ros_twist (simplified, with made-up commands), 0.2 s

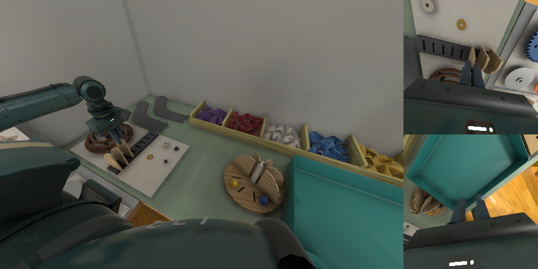R 360 -357 1101, -1 1 -100, -51 -86 0, 24. L 297 484 950, 0 0 -100, -100 0 0, 4. Base. Head 26 43. Camera 104 36 1324, 66 32 -68, 44 -90 0

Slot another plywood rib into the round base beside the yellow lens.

right_twist: {linear: {x: 0.000, y: 0.000, z: 0.000}, angular: {x: 0.00, y: 0.00, z: 0.00}}
right_gripper: {position: 0.024}
left_twist: {linear: {x: 0.023, y: -0.100, z: 0.117}, angular: {x: 0.00, y: 0.00, z: 0.04}}
left_gripper: {position: 0.000}
cmd_vel: {linear: {x: 0.000, y: 0.000}, angular: {z: 0.00}}
head: {pan: 0.00, tilt: 0.00}
